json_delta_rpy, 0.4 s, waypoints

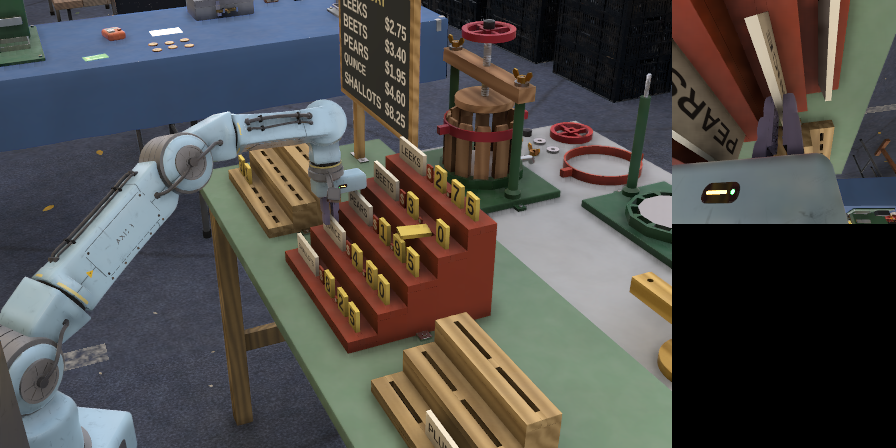R 635 -364 107, -7 -4 -100, -52 85 0, 6. Base. Camera -798 -641 893, 86 16 -48, 17 -99 -3

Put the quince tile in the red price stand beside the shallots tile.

{"arm": {"position": {"x": 0.0, "y": -0.2, "z": -0.1}, "rotation": {"roll": 0.5, "pitch": -0.1, "yaw": 0.0}, "grip": 0.30}}
